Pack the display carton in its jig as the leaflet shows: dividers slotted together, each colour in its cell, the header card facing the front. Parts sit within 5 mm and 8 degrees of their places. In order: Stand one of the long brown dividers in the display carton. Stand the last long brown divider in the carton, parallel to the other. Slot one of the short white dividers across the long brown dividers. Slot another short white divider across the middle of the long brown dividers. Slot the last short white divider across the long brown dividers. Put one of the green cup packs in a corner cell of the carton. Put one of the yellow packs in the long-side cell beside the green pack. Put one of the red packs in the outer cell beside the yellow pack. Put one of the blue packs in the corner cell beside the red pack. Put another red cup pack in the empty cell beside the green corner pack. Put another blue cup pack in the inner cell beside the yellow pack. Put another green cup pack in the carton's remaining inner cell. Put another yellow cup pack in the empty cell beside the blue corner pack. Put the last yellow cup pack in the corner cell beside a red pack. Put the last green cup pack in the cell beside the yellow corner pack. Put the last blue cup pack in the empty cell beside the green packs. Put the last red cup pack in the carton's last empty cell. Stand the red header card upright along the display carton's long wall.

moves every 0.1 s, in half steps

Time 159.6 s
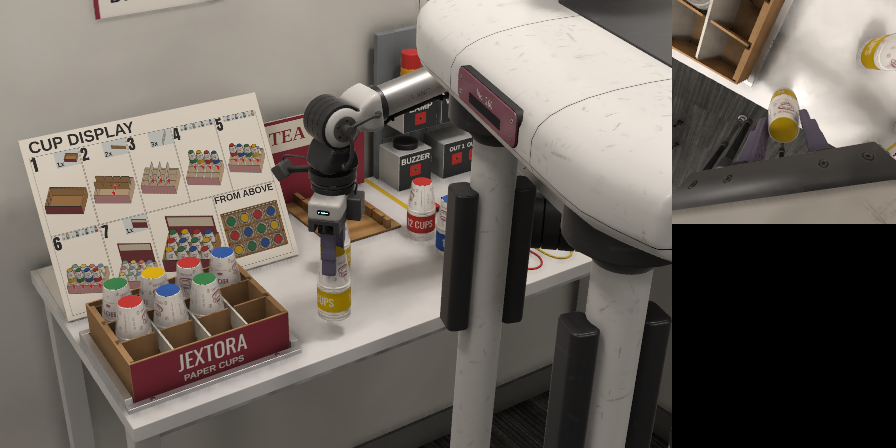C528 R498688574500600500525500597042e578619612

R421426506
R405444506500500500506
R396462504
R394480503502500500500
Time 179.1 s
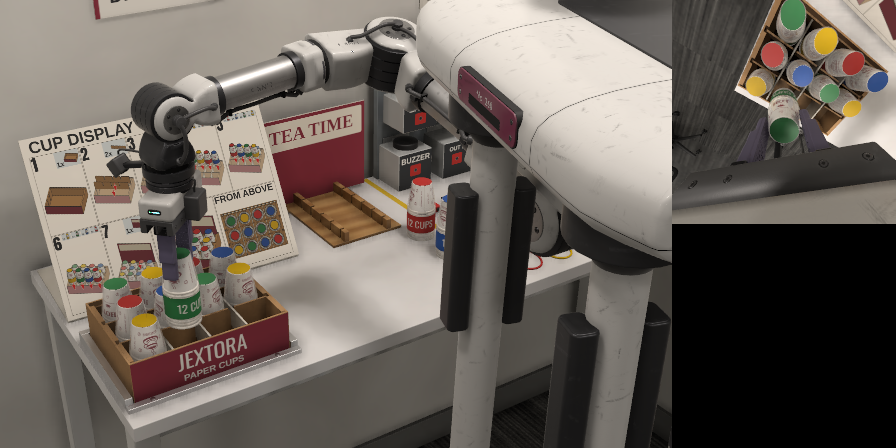C528 R444675548500600501525499597043e520615596

hold
R500514502
R500530502
R500542500
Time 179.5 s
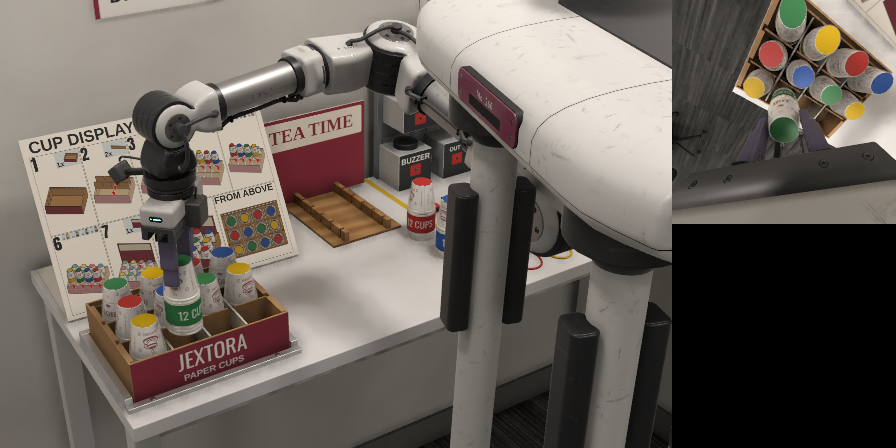C528 R445679548500600501525499597042e520616596

R500544500e493524504
R500548500500500500506e493530506
R500556500
R500560500
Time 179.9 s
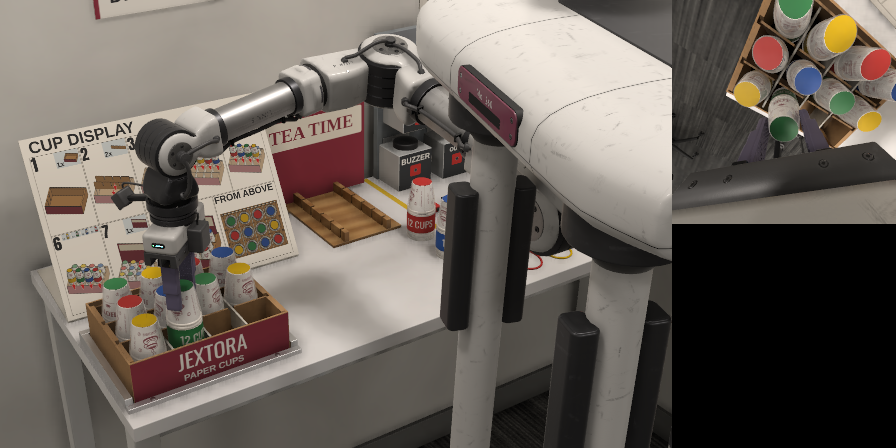C528 R445689548500600501525499597042e519622597

R500558500
R500546500
R502532500500500500512
R500514500
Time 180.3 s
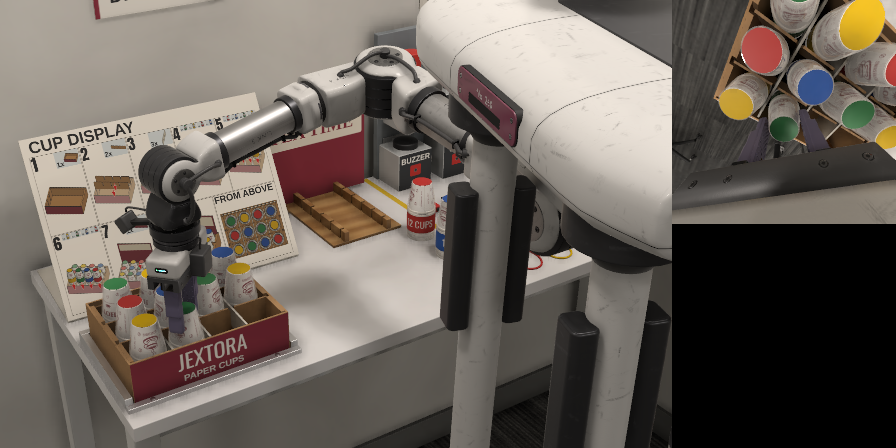C528 R445697549500600501525499597042e518626597

hold
R500506500
hold
hold
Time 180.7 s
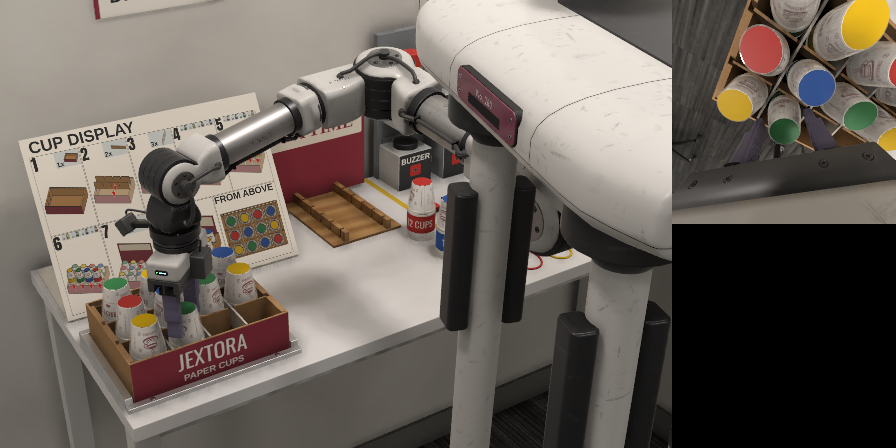C528 R445698548500600501525499597054e518627598

hold
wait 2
R500484500
R500466502
R505438505
